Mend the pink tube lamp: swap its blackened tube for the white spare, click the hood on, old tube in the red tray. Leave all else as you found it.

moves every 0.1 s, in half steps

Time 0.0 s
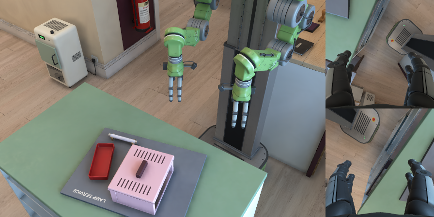C543 R505731529501600498491498400126t518426647i518574647m482574647r482426647e532697596 L566731489498600500513500599126t518574647i518426647m482426647r482574647e614696542

R502500501 L502500501
B503502505
B509508517
B518516533
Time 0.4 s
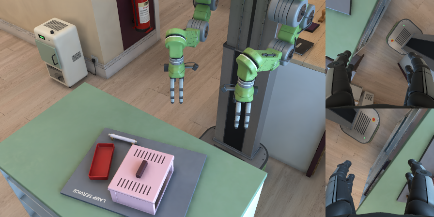C543 R506730525502600498494498400126t518426647i518574647m482574647r482426647e532697593 L569730486499600500510501600126t518574647i518426647m482426647r482574647e615697541

B526524548
B531529559
B534532565
L502500497 B535533566
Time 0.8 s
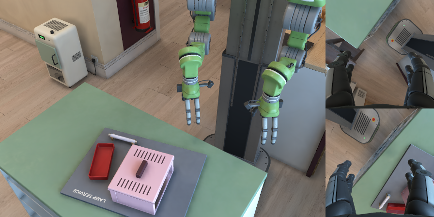C543 R521731490502600499513499401126t518426647i518574647m482574647r482426647e532697566 L589731464498600500492500600126t518574647i518426647m482426647r482574647e623697529

B533532564
B528528556
R501496510 B522521544
B515513529
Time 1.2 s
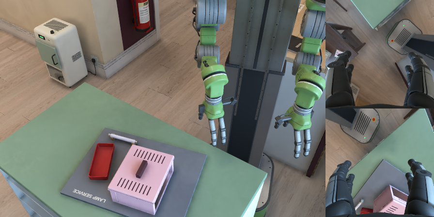C543 R538731465502600499528499404126t518426647i518574647m482574647r482426647e538696540 L610731450498600500476499597126t518574647i518426647m482426647r482574647e634696519

B506505513
hold
hold
hold
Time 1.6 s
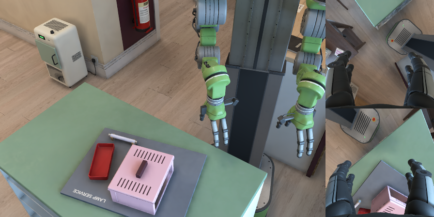C543 R538731466502600499529498404126t518426647i518574647m482574647r482426647e539697537 L610730451499600499475500597126t518574647i518426647m482426647r482574647e636696519

hold
hold
hold
hold
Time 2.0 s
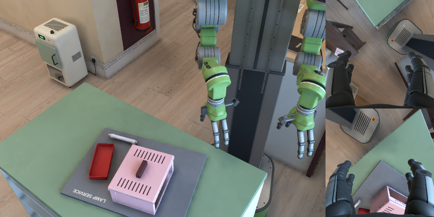C543 R539731464502600499529499404126t518426647i518574647m482574647r482426647e539697537 L611731450498600500475500597126t518574647i518426647m482426647r482574647e635696518

hold
hold
R489494495496496502500t500505500i500495500m500495500r500505500 L491500492495508497500
R477488484495490504500t500511500i500490500m500490500r500510500 L485504479489516491500
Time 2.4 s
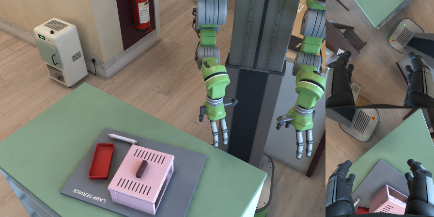C543 R537730464501600497531497405125t518430647i518570647m482570647r482430647e539697536 L610731449500600497479503598126t518574647i518426647m482426647r482574647e635697517

R466482475493484507500t500511500i500489500m500489500r500511500 L478504468484520488500
R458480469492480509500t500509500i500489500m500489500r500511500 L471504463481524486500
R452478468491480511500t500506500i500489500m500489500r500511500 L466502463481526486500
R450476467491480511500t500505500i500489500m500489500r500511500e493504472 L463500465480528487500e492510486
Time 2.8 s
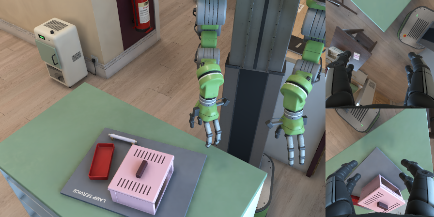C543 R527725456495599491545495411098t518442647i518555647m482555647r482444647e538695532 L603732440509598483498518598126t518574647i518426647m482426647r482574647e633702512

R452476468491478511500t500505500i500489500m500489500r500511500 L462500467478528486500
R452476468489478510500t500507500i500489500m500489500r500511500 L461500469478526486500
R450474467488478512500t500508500i500489500m500489500r500511500 L461498471477526488500
R450474467490478513500t500508500i500489500m500489500r500511500 L460498473477526488500
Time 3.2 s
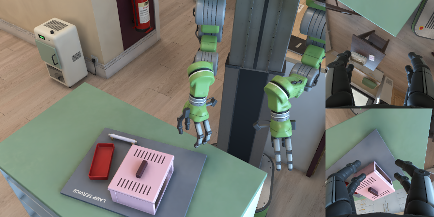C543 R516720448489598483560493421076t518451647i518542647m482542647r482458647e536696526 L594732432514592464521533592126t518574647i518426647m482426647r482574647e631705509

R452474468490480513500t500508500i500489500m500489500r500511500 L461498476478526486500
R452476468489480510500t500509500i500488500m500488500r500512500 L461498479478526486500
R451476470489478510500t500509500i500488500m500488500r500512500 L463498480478526486500
R449474469488478512500t500510500i500488500m500488500r500512500 L465496481478526486500
